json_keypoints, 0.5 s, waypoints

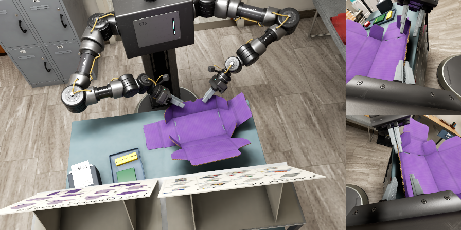R 433 26 59, 36 75 -56, 85 -2 53, 34. L 438 142 53, 33 -76 -56, -85 2 -53, 2. Base. Camera 1301 -112 1279, -55 6 -83, 23 97 -8
{"right": {"points": [389.4, -64.4, 125.3, 409.9, 26.0, 44.5, 455.4, 25.0, 72.6]}, "left": {"points": [398.0, 233.2, 119.9, 428.3, 142.1, 47.0, 447.3, 141.7, 58.9]}, "base": [0.0, 0.0, 0.000]}

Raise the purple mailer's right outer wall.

{"right": {"points": [385.6, -110.5, 168.3, 405.2, -17.2, 91.6, 447.1, -19.8, 114.0]}, "left": {"points": [398.0, 233.4, 119.7, 429.3, 142.0, 47.8, 446.3, 141.7, 58.4]}}
